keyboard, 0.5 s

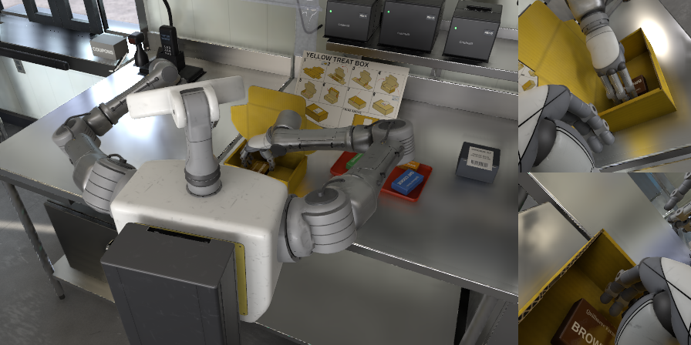R -13 935 1217, 7 98 16, -91 0 42, 72, tips 11 7 134, 25 99 135, 6 91 136, -11 92 132. L -208 826 1301, 1 100 9, -100 0 9, 37, tips 14 -24 134, 25 -77 135, 7 -78 135, -11 -78 131. Base. Camera 973, -1 62 78, 100 1 0

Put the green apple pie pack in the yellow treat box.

R> d52 r62 s19 i3 j1 x6 thumb 0 1 0 index 0 -8 0 L> x1
